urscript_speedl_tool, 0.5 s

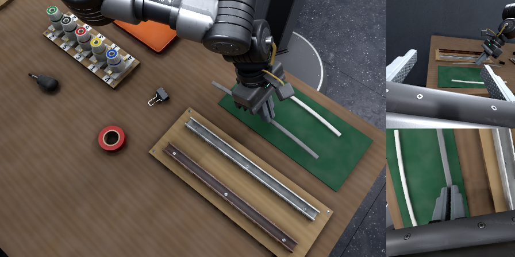R 144 654 294, 32 91 -28, -65 0 -76, 4. L 495 488 371, -74 7 -67, -66 8 74, 110. Camera 715, -3 93 37, 100 4 0

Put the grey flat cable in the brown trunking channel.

speedl(in_tool([0.054, 0.192, -0.008, 0.02, -0.01, -0.03]), a=5) # right
rq_move(254) # right
speedl(in_tool([0.000, 0.000, 0.000, 0.00, 0.00, 0.00]), a=5) # left
rq_move(0) # left
